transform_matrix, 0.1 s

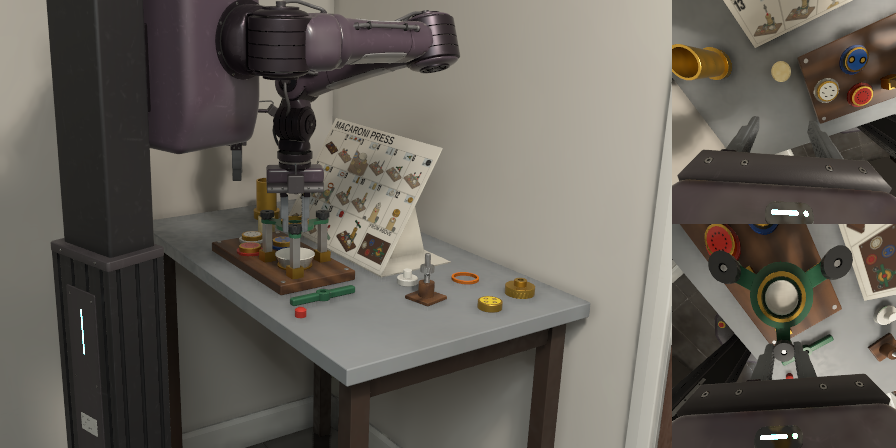R 300 -46 131, 0 0 -100, 72 -70 0, 27. L 455 282 162, 0 0 -100, -71 -71 0, 70. Base. Camera -909 -1163 630, 74 61 -29, 64 -76 2
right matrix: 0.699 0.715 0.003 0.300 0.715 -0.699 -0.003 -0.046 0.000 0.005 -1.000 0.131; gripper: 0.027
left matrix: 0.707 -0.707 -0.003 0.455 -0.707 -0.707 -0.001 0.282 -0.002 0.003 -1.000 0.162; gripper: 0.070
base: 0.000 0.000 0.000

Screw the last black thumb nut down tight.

right matrix: 0.708 0.706 0.003 0.301 0.706 -0.708 -0.003 -0.046 0.000 0.005 -1.000 0.131; gripper: 0.038
left matrix: 0.707 -0.707 -0.004 0.456 -0.707 -0.707 -0.001 0.282 -0.002 0.003 -1.000 0.162
